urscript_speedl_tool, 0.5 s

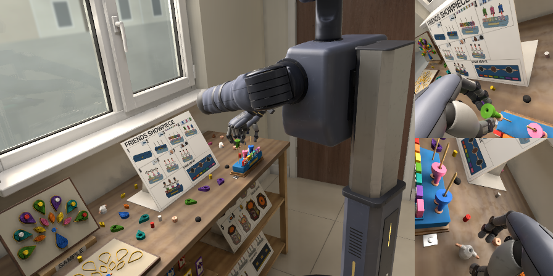R 149 645 1554, 0 100 0, -97 0 -26, 44, tips 15 17 124, 24 76 125, 6 76 125, -10 40 66, -22 39 60. L 77 548 1338, -3 100 1, 98 3 19, 19, tips 15 -30 124, 24 -64 125, 7 -63 125, -10 -42 57, -21 -42 52. Base. Camera 1443, -4 36 93, 99 10 0

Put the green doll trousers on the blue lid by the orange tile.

speedl(in_tool([0.000, 0.000, 0.000, 0.00, 0.00, 0.00]), a=5) # right
rq_move(138) # right
set_thumb([0.000, 0.000, 0.000]) # right
set_index([0.000, 0.000, 0.000]) # right
set_middle([0.000, 0.000, 0.000]) # right
set_ring([0.000, 0.000, 0.000]) # right
set_little([0.000, 0.000, 0.000]) # right
speedl(in_tool([-0.002, 0.004, 0.110, 0.00, 0.00, 0.00]), a=5) # left
rq_move(247) # left
set_thumb([0.002, -0.004, 0.000]) # left
set_index([-0.001, 0.004, -0.002]) # left
set_middle([-0.002, 0.003, -0.001]) # left
set_ring([0.000, -0.002, -0.004]) # left
set_little([-0.001, -0.002, -0.003]) # left
set_base([0.000, 0.000, 0.000])
